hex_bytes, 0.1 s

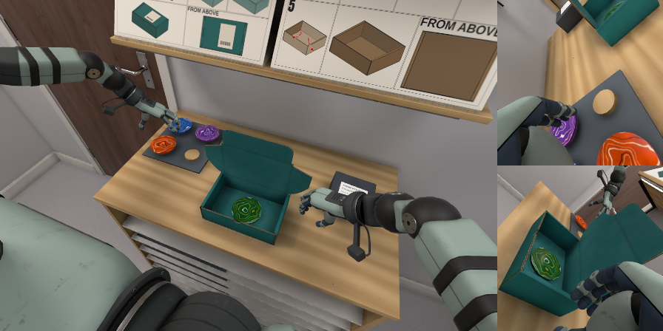R 163 517 294, -12 99 12, -70 -17 69, 31, tips 12 17 104, 17 61 105, 3 61 105, -10 62 102. L -284 544 631, -1 100 0, -100 -1 3, 81, tips 13 20 98, 17 -96 101, 3 -99 100, -11 -100 96. Base. Camera 645, 2 75 66, 100 -2 0

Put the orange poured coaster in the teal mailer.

8008008008008008009BD8008008008008008008008008008008008007F47FD801800800800000800800800800800800800800800800800800800800800
